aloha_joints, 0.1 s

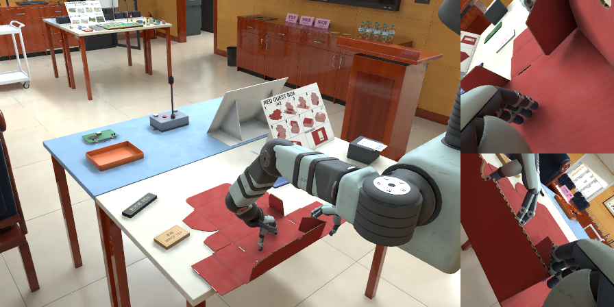R joints 169 147 -24 122 10 45 -146, 409 -126 826, 23 11 -97, 90 36 25, 49, tips 13 8 105, 17 70 105, 3 70 105, -10 71 102. L joints 90 -9 -9 63 -46 -7 -47, 507 28 794, -8 -6 -99, -29 96 -3, 81, tips 13 6 103, 18 -88 104, 3 -88 105, -11 -89 102. Torso joints 797. Base. Camera -193 806 1629, 67 -59 -45, -65 -76 2
[1.568, -0.156, -0.166, 1.103, -0.808, -0.116, -0.822, 1.00, 0.013, 0.006, 0.103, 0.018, -0.088, 0.104, 0.003, -0.088, 0.105, -0.011, -0.089, 0.102, 2.953, 2.568, -0.425, 2.123, 0.180, 0.783, -2.556, 0.61, 0.013, 0.008, 0.105, 0.017, 0.070, 0.105, 0.003, 0.070, 0.105, -0.010, 0.071, 0.102, 0.797, 0.000, 0.000, 0.000]

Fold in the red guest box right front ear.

[1.546, -0.161, -0.165, 1.074, -0.782, -0.137, -0.802, 1.00, 0.013, 0.005, 0.103, 0.018, -0.087, 0.105, -0.001, -0.089, 0.106, -0.011, -0.088, 0.102, 2.959, 2.569, -0.425, 2.119, 0.188, 0.785, -2.550, 0.62, 0.013, 0.008, 0.105, 0.018, 0.071, 0.105, 0.003, 0.070, 0.105, -0.011, 0.072, 0.102, 0.796, 0.000, 0.000, 0.000]
